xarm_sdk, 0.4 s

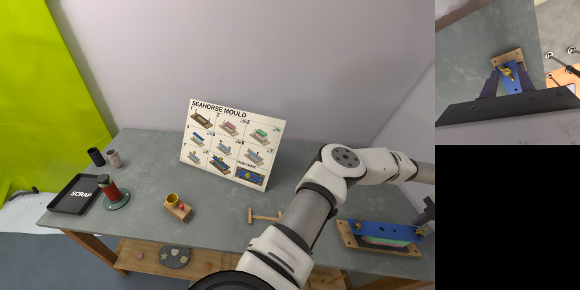R 592 -540 89, 1 1 -100, -100 7 -1, 40. Base. Camera 253 17 621, 74 15 -66, 20 -98 0
arm.set_servo_cartesian([592.1, -540.2, 89.0, -179.4, 0.5, -94.0])
arm.set_gripper_position(311)
base.move(0.0, 0.0, 0.0)

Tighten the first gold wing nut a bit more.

arm.set_servo_cartesian([589.7, -507.7, 122.6, -179.4, 0.4, -80.4])
arm.set_gripper_position(328)
base.move(0.1, 0.0, 0.0)
